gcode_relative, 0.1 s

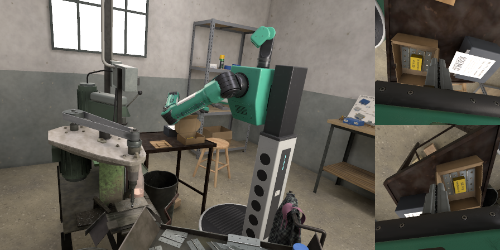R 659 -113 349, 2 16 -99, -99 16 0, 2. L 679 122 347, -1 -18 -98, 100 -7 1, 2. Base. Camera -765 1164 836, 75 -60 -27, -60 -79 9

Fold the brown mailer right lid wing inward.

T1 G91 G1 X-4.6 Y1.8 Z-0.5 A0.0 B0.0 C-7.5 S0.2
T2 G91 G1 X-4.6 Y-0.6 Z0.0 A0.0 B0.0 C7.7 S0.0
